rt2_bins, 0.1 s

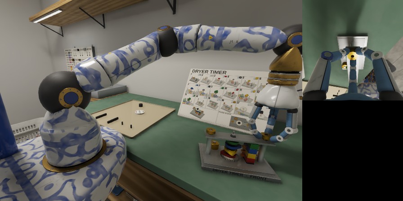R 389 -441 110, 0 0 -100, -99 17 0, 20, tips 0 -17 147, 15 8 146, -17 12 146. Base. Camera -96 -367 320, 79 55 -29, 57 -82 0

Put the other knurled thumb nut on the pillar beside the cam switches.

0 127 128 128 128 128 82 245 128 128 128 128 128 128 128 128 128 128 128 128
